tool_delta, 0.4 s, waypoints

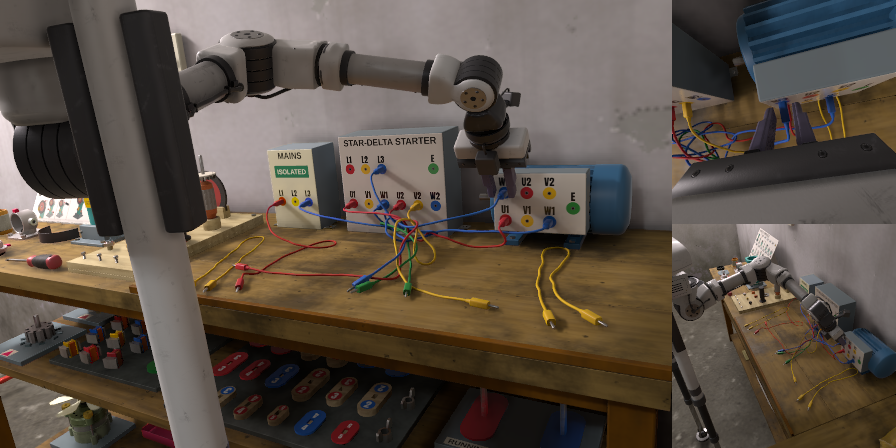R 268 227 954, 27 85 46, 86 0 -51, 24. Base. Camera 343, -3 26 96, 99 11 0

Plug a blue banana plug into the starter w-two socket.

R479486448529499454500 B500500500
